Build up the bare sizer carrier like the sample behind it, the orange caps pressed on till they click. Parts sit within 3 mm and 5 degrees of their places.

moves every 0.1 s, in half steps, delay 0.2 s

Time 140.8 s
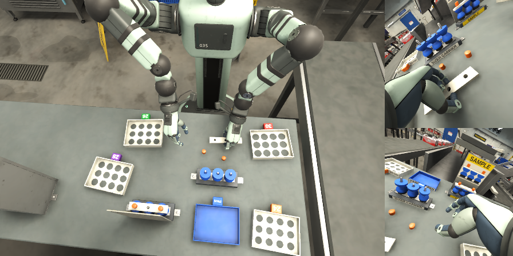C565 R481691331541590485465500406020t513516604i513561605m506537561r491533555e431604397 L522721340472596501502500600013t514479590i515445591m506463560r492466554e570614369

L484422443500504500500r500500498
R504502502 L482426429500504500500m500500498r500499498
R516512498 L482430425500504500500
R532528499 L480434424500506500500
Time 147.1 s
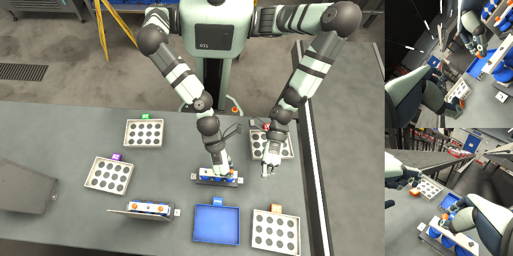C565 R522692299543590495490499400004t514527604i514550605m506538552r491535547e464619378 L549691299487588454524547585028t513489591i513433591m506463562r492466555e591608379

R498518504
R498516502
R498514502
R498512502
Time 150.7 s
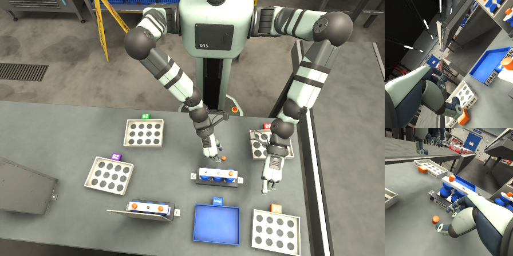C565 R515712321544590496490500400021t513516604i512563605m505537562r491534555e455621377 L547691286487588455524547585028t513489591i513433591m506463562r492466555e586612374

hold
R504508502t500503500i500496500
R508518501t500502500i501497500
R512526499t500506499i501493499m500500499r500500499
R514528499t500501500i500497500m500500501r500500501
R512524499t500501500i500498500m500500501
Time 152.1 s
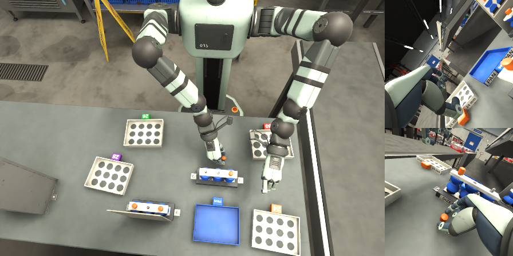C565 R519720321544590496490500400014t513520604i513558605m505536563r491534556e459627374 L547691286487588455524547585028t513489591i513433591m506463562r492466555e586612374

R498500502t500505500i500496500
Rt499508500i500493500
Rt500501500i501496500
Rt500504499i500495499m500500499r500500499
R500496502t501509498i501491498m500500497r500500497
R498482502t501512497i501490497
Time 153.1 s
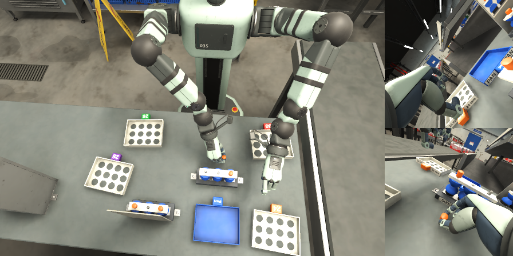C565 R519715320544590496490500401004t513528604i513551605m505537559r491534553e458622376 L547691286487588455524547585028t513489591i513433591m506463562r492466555e586612374

R456412464498506500500t500503499i500497499r500500498
R451416457498506500500r500501498
R449428455500506500500t500504499
R447462453500506500500
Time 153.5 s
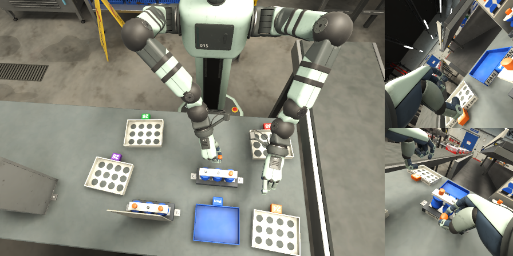C565 R511697313543590493486499401005t513527604i513551605m505537556r491534550e452613382 L547691286487588455524547585028t513489591i513433591m506463562r492466555e586612374

R449496455498506500500
R465512472
R483508488
R494504499
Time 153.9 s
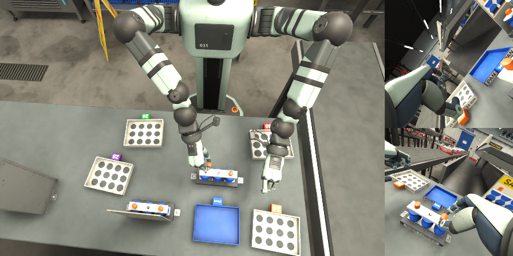C565 R500691303543590491482499402005t512527604i513551605m505537556r491535549e448614382 L547691286487589455524547585028t513489591i513433591m506463562r492466555e586612374

hold
hold
hold
hold
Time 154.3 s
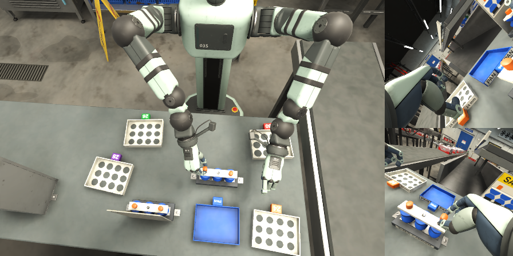C565 R500692302543590491482499402005t512527604i513551605m505537556r491535549e448614382 L547691286487588455524547585028t513489591i513433591m506463562r492466555e586612374

R500506500506502497500
R502514500510502497500
R502518502508500497500
R500518502
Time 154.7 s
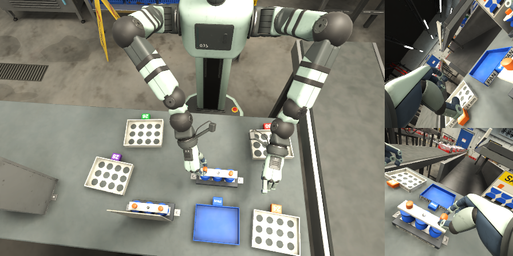C565 R500694302544590494481503402005t512527604i513551605m505537556r491535549e448615381 L547691286487588455524547585028t513489591i513433591m506463562r492466555e586612374

R498516502502500500500
R498512502
R498508504
hold
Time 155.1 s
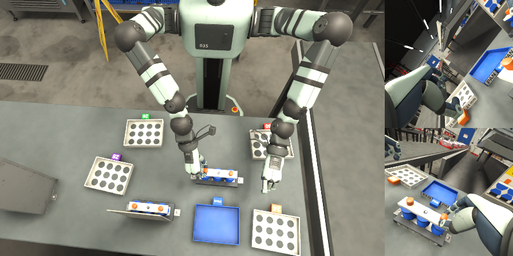C565 R500697302544589496481505402005t512527604i513551605m505537556r491535549e449618379 L547691286487588455524547585028t513489591i513433591m506463562r492466555e586612374

hold
R500500502
hold
hold
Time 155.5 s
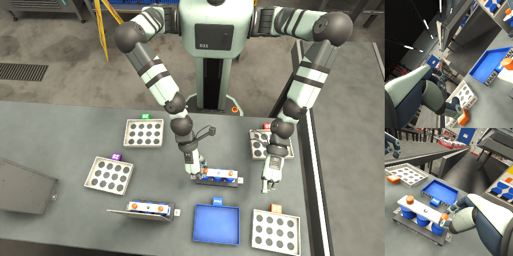C565 R500698302544589496481505402005t512527604i513552605m505537556r491535549e449618379 L547691286487588455524547585028t513489591i513433591m506463562r492466555e586612374

hold
Lt511494503i500495502m499500505r500500501
Lt533478502i501477506m498491526r500501513
Lt543460492i504462500m498455543r497479540
Lt534447478i506459491m498418524r494436540
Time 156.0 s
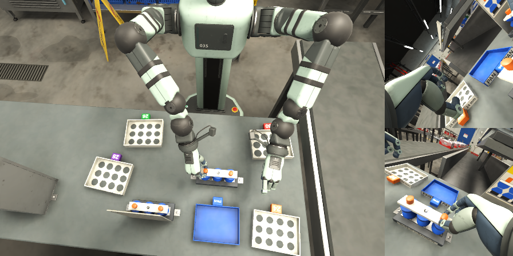C565 R500698302544589496481505402005t512527604i513552605m505537556r491535549e449618379 L547691286487588455524547585027t520487592i513429593m505464566r492467556e586612374

Lt508445471i507474489m500418496r494418515
Lt490460477i506488491r496432486
Lt485478487i504493493m501482486
Lt490492497m500495494r500489491
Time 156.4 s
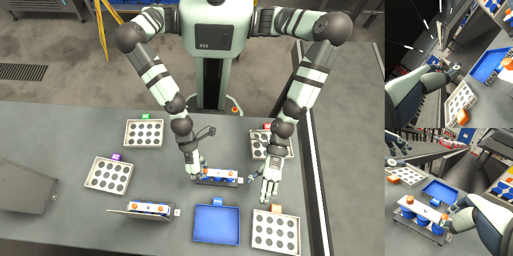C565 R500698302544590496481505402005t512527604i513552605m505537556r491535549e449618379 L547691286487588455524547585028t558421566i520385586m503376591r485390592e586612374

Rt501503499i500497499r500500501 L498500502t494497500r500496496
Rt500501500i500499500r500500501 L486502503r500499499
R498500502t500499500i500501500r500500499 L470508505t498499499
Rr500500499 L445514508
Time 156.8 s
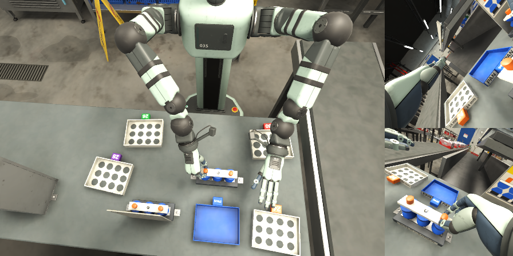C565 R500698302544590496481505402005t512527604i513552605m505537556r491535550e449618379 L547691286487588455524547585025t548413563i522380582m503371586r485379582e586612374

Rt500499500i500501500 L423522510498500498500
Rt500499500i500501500 L411526512
Rt500497500i500503500 L409526512
Rt500493500i500507500m500500502r500500502 L421520510
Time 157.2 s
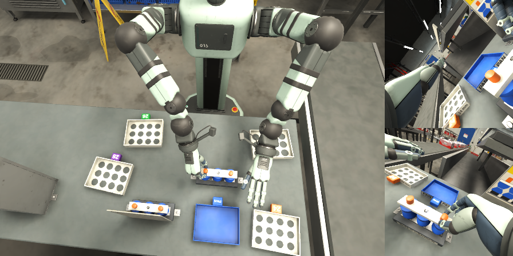C565 R500698302544589496481505402007t512525604i513553605m505537556r491535549e449618379 L531696288488588455524547585025t546413562i522380582m503371585r485379582e575615370

R500496504t501490500i500510500r500499504 L437518509
R500484504t501488500i500512500r500499505 L460510506
R497470506t501488500i500512500m500500505r500499504 L482504504
R480456516t500488500i500512500 L494500503
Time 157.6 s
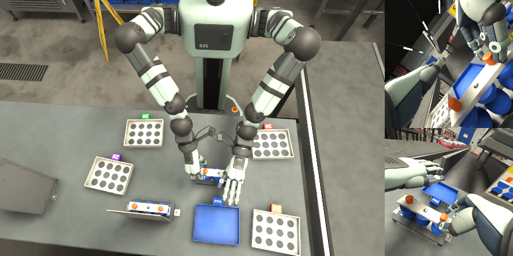C565 R500697302544589496481505402022t513516604i513563605m505537557r491534552e449617380 L518700289488588455524547585025t546413562i522380582m503371585r485379582e565618367

R459448531t500491500
R436456545r500500501
R424470556
R420478559
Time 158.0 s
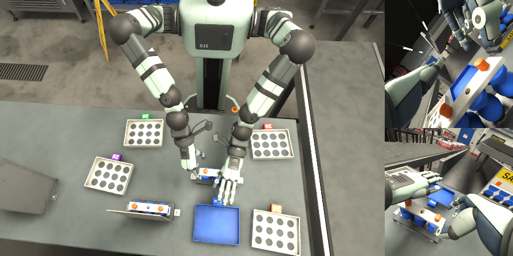C565 R494689306544589495481505402038t513505604i513575605m505536562r491534555e441610386 L517700289488588455524547585025t546413562i522380582m503371585r485379582e565619367

R420478557
R422476557
R424478556
R433480551
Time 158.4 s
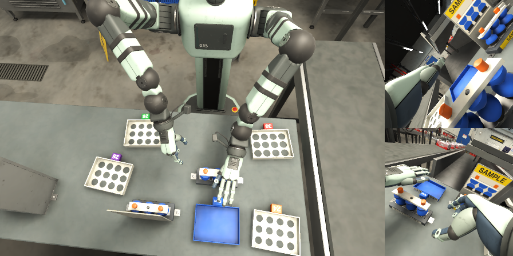C565 R475683319545589495481504402040t513503604i513575605m505537562r491534555e425605399 L517700289488588455524547585025t546413562i522380582m503371585r485379582e565619367

R444484542
R465490528
R483494514
hold
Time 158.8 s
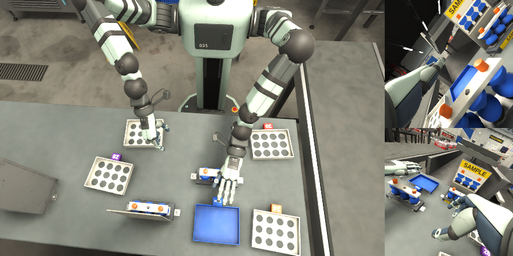C565 R464680328545589496481505402040t513503604i513575605m505537562r491534555e415604410 L517700289488588454524547585025t546413562i522380582m503371585r485379582e565619367

hold
hold
hold
L502514504
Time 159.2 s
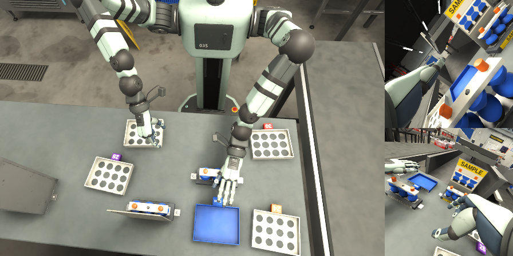C565 R463680328545589496481505402040t513503604i513575605m505537562r491534555e415604411 L517700289488588455524547585025t546413562i522380582m503371585r485379582e565619367

L504532504500500502500
L506548501
L504552502
L502548504
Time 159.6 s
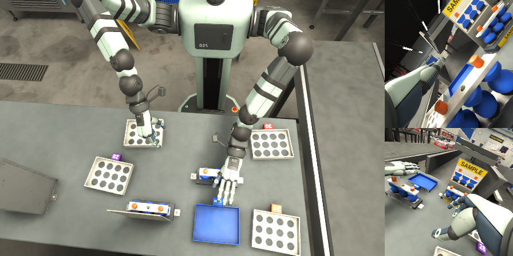C565 R463680328545589496481505402040t513503604i513575605m505537562r491534555e415604411 L517705289487588455524547585025t546413562i522380582m503371585r485379582e564623365

L502536504
L500530502
L502536504
L502540504
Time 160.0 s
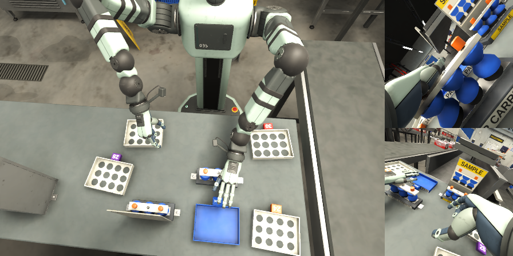C565 R463680328545589496481505402040t513503604i513575605m505537562r491534555e415604411 L517712289487588454523548585025t546413562i522380582m503371585r485379582e563628363

L502540502
L502540502
R502502496
L502540502
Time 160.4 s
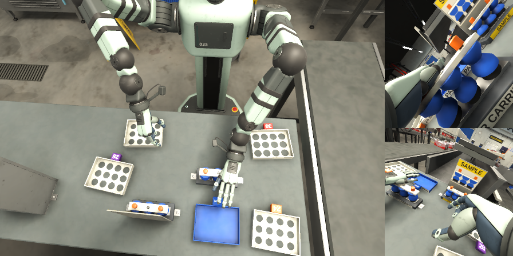C565 R463680329545589496481505402040t513503604i513575605m505537562r491534555e415605410 L517713289487588455524547585025t546413562i522380582m503371585r485379582e562628363

hold
L502538502
L502526502
L502508502
L500480502
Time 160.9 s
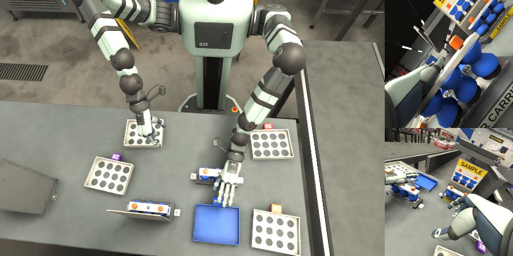C565 R463680329545589496481505402040t513503604i513575605m505537562r491534555e415605410 L518713290488589456524546586025t546413562i522380582m503371585r485379582e563628363

L492454503
L460454506
L429474514
L411490516
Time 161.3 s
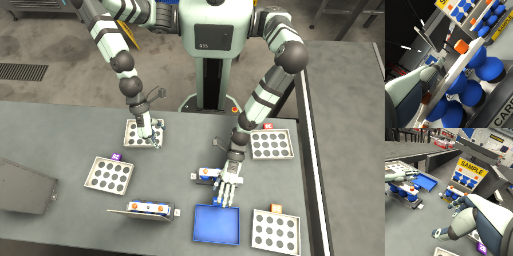C565 R463680328545589496481505402040t513503604i513575605m505537562r491534555e415604411 L514707289487589455524546585025t546413562i522380582m503371585r485379582e562623365

L413500511
L437520509
L464534506
L488536503
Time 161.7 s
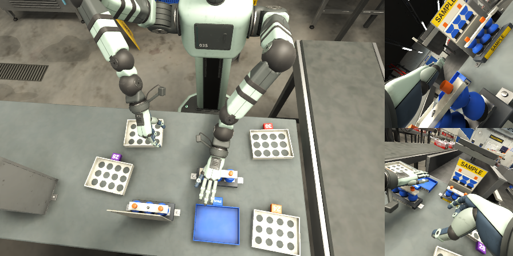C565 R462680328545589496481505402040t513503604i513575605m505537562r491534555e415604411 L498707292487588455524547585025t546413562i522380582m503371585r485379582e550628365

L500532502
L502530504
L503536506
L502538504
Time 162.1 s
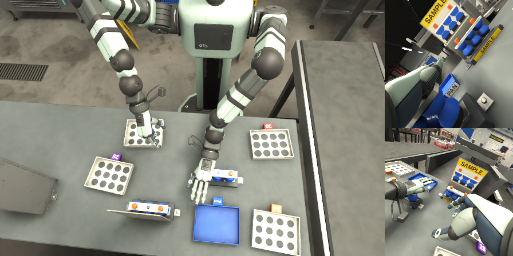C565 R463680329545589496481505402040t513503604i513575605m505537562r491534555e415604411 L495713292487588454523548585025t546413562i522380582m503371585r485379582e547633364

L502540504
hold
hold
L502530504
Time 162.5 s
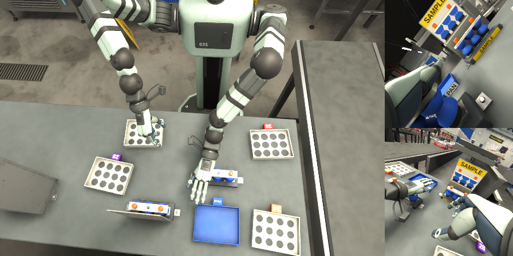C565 R463680329545589496481505402040t513503604i513575605m505537562r491534555e415605410 L495713292488588455523547585025t546413562i522380582m503371585r485379582e547633364

L502520504
L502506502
L502492502
L502476502
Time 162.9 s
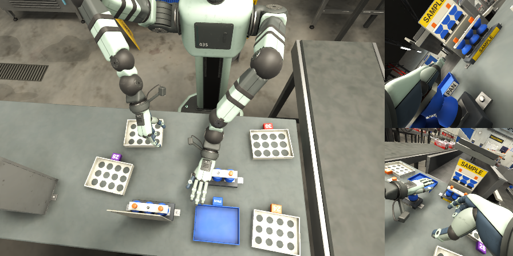C565 R463680328545589496481505402040t513503604i513575605m505537562r491534555e415605410 L495713292488589456524545586025t546413562i522380582m503371585r485379582e547632364

L506462503
L522446516e529460507
L541436530
L563440540
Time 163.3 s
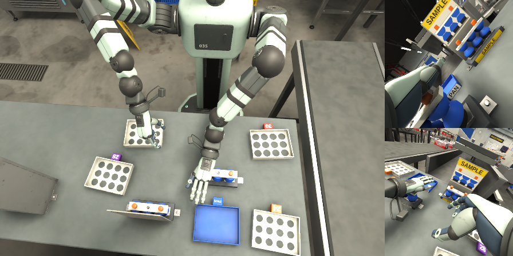C565 R462680328545589496481505402040t513503604i513575605m505537562r491534555e415604411 L496708292487589455524547585025t546413562i522380582m503371585r485379582e550627365

L577454546
L582460552
L580460552
L582460552
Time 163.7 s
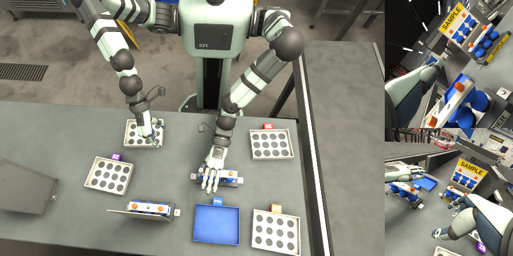C565 R463680328545589496481505402040t513503604i513575605m505537562r491534555e415604411 L509696301487588455524547585025t546413562i522380582m503371585r485379582e564613370

L580460552
L574464548
L561470540
L539480526
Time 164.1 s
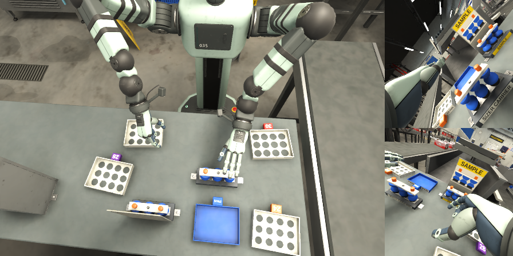C565 R463680328545589496481505402040t513503604i513575605m505537562r491534555e415604411 L527687312487588454524547585025t546413562i522380582m503371585r485379582e579603379

L519490512
L506498503
L502500502
hold
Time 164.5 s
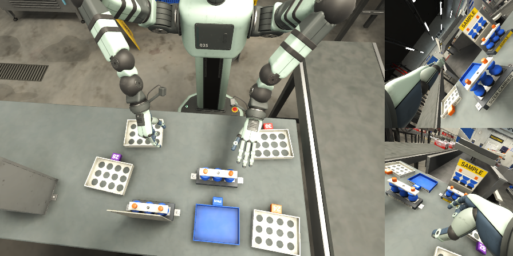C565 R463680328545589496481505402040t513503604i513575605m505537562r491534555e415604411 L533685316487588455524547585025t546413562i522380582m503371585r485379582e585601383

hold
hold
hold
hold
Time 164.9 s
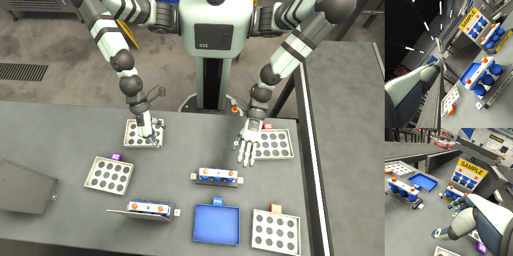C565 R463680328545589496481505402040t513503604i513575605m505537562r491534555e415604411 L533685316487588455524547585025t546413562i522380582m503371585r485379582e585601383

hold
hold
hold
hold
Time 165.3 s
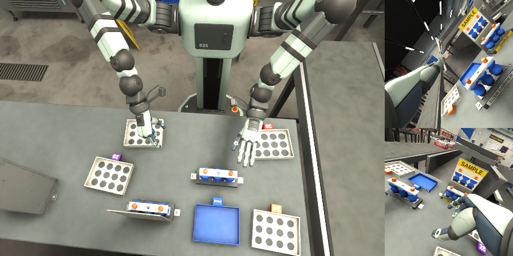C565 R463680328545589496481505402040t513503604i513575605m505537562r491534555e415604411 L533685316487588455524547585025t546413562i522380582m503371585r485379582e585601383

hold
hold
hold
hold
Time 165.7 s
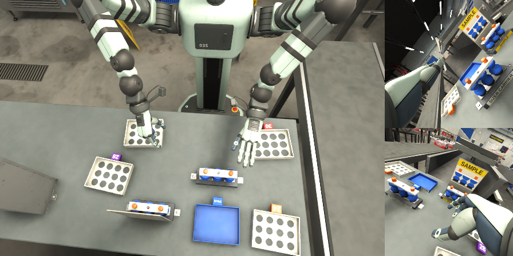C565 R463680328545589496481505402040t513503604i513575605m505537562r491534555e415604411 L533685316487588455524547585025t546413562i522380582m503371585r485379582e585601383

done
